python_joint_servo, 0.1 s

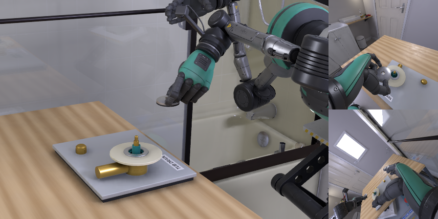R joints 14 33 71 137 -84 93 -101, 344 -364 326, 50 86 -13, 85 -51 -11, 96, tips 15 -12 123, 21 106 124, 4 106 125, -13 107 122, -28 104 102. L joints 116 15 -91 105 59 -109 156, 539 -16 183, 49 -24 -84, -45 -89 0, 29, tips 16 -17 107, 16 -77 108, 6 -45 63, -10 -42 56, -22 -42 51. Torso joints 175. Camera 968 1064 588, -34 -87 -34, -94 35 4
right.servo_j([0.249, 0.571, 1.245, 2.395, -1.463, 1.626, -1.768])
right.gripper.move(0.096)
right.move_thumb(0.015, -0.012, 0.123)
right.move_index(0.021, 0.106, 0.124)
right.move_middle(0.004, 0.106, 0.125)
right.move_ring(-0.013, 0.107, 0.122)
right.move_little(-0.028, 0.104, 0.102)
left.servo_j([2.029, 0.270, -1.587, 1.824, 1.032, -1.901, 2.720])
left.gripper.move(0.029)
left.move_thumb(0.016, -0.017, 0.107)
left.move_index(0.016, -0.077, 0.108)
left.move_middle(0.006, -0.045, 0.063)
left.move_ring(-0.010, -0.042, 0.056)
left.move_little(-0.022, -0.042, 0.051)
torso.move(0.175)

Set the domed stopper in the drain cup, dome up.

right.servo_j([0.248, 0.570, 1.245, 2.396, -1.464, 1.627, -1.769])
left.servo_j([2.053, 0.338, -1.559, 1.800, 1.010, -1.759, 2.506])
left.gripper.move(0.013)
left.move_thumb(0.016, -0.023, 0.106)
left.move_index(0.016, -0.071, 0.106)
left.move_middle(0.006, -0.044, 0.063)
left.move_ring(-0.010, -0.043, 0.056)
left.move_little(-0.021, -0.041, 0.051)
